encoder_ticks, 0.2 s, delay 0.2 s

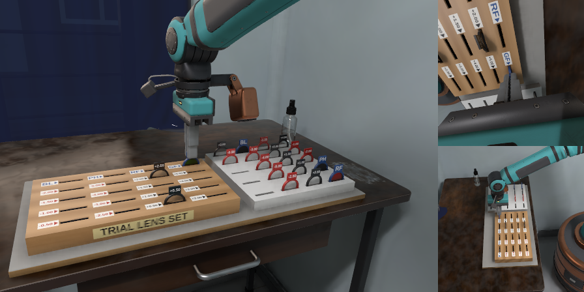R joints -8 7 106 0 66 98, 699 94 72, 0 0 -100, 100 1 0, 2. Camera 68 317 338, 85 -39 -35, -40 -92 4
1952,2131,3254,2047,2804,3160,2

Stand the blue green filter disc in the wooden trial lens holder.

1952,2132,3256,2047,2802,3160,22
